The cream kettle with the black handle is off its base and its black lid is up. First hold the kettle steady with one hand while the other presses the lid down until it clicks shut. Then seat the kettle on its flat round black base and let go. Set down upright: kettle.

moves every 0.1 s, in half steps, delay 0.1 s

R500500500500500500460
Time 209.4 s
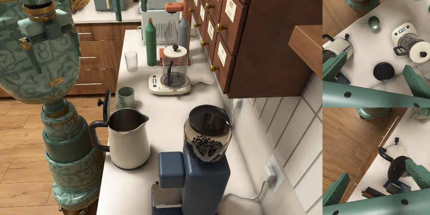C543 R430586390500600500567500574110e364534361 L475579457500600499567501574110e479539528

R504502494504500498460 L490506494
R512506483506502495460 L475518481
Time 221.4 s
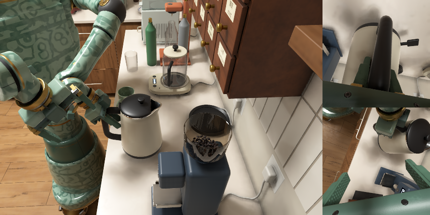C543 R446609353527591532569458559110e359563347 L465650392558581502495501600024e462571448

L574490542
L581490547
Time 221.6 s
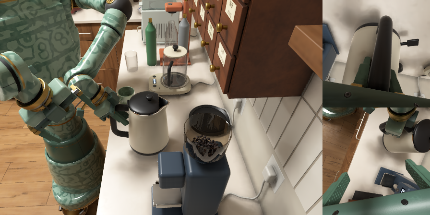C543 R446609354527591532569458559110e359563347 L472650395558581502495501600024e467571452

L585488550504496494500
L585488550
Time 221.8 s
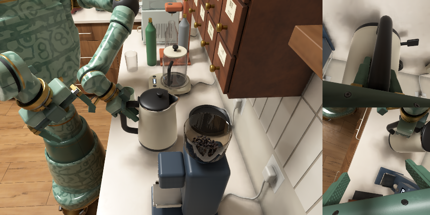C543 R446609353527591532569458559110e359563347 L481650400558581502495501600024e473570459

L585488545
L583488546
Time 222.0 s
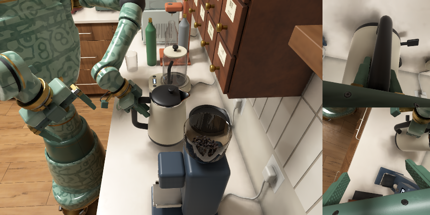C543 R446609354527591532569458559110e359563347 L491650406557582504494500600024e477570465

L584488548501498493500
L585490550
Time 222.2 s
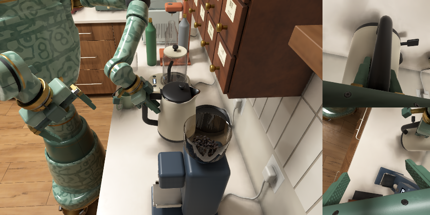C543 R446609354527591532569458559110e359563347 L501650411558582503494500600024e481570472

L585490550
L584490548
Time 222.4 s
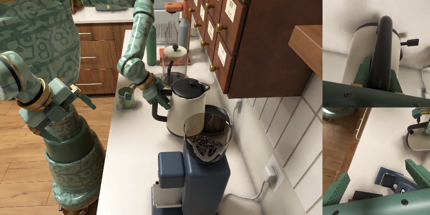C543 R446609354527591532569459559110e359563347 L510650416557582502495501600024e485571479

L577490543
L565494537503498492500
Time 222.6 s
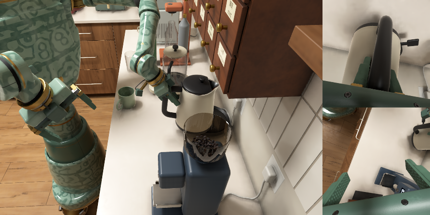C543 R446609354527591532569459559110e359563347 L520650421557582502495501600024e487572485

L553496530
L541498525
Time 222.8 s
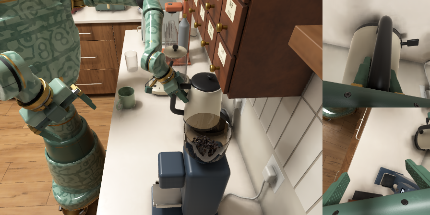C543 R446609354527591532569459559110e359563347 L528651426557582503494500600024e488573488

L528498517
L520496513
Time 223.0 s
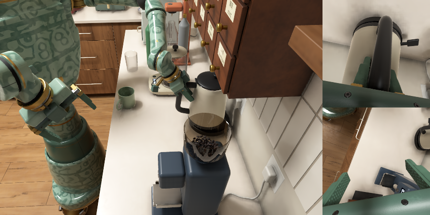C543 R446609354527591532569459559110e359563347 L533652428558582503494500600024e489575491

L510492506
hold
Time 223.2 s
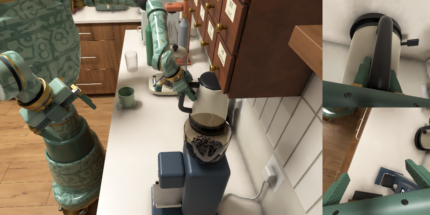C543 R446609354527591532569459559110e359563347 L536653430557582504494500600024e489575491

hold
L497488499
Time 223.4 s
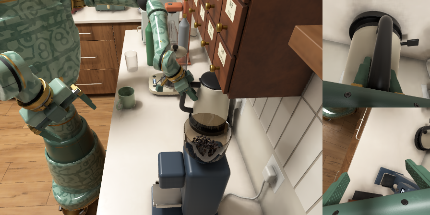C543 R446609354527591532569459559110e359563347 L537653430558582504494500600024e489576492

L497488499499500494500
hold
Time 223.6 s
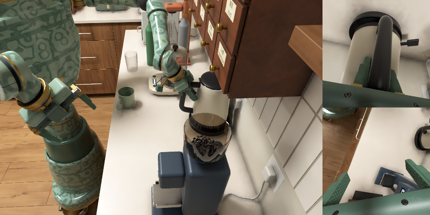C543 R446609354527591532569459559110e359563347 L537653430558582504494500600024e489576491

hold
hold
